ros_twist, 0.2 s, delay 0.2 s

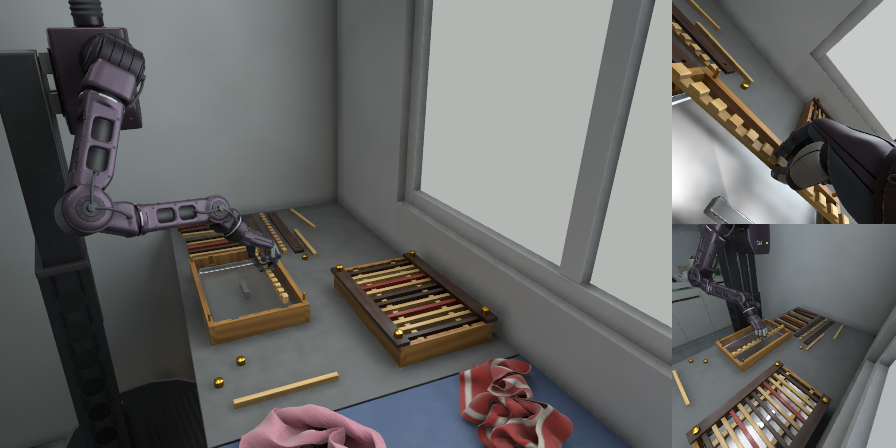R 315 -276 74, 6 -8 -100, 99 -12 7, 8, tips 13 33 104, 19 54 105, 3 53 104, -9 33 55, -18 33 50. Base. Camera -58 -1254 614, 47 79 -38, 86 -51 -1

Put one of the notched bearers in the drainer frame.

twist: {linear: {x: 0.004, y: 0.007, z: -0.024}, angular: {x: 0.00, y: 0.00, z: 0.00}}
gripper: {position: 0.000}
thumb: {thumb_x: 0.000, thumb_y: 0.000, thumb_z: 0.000}
index: {index_x: 0.000, index_y: 0.000, index_z: 0.000}
middle: {middle_x: 0.000, middle_y: 0.000, middle_z: 0.000}
ring: {ring_x: 0.000, ring_y: 0.000, ring_z: 0.000}
little: {little_x: 0.000, little_y: 0.000, little_z: 0.000}
cmd_vel: {linear: {x: 0.000, y: 0.000}, angular: {z: 0.00}}
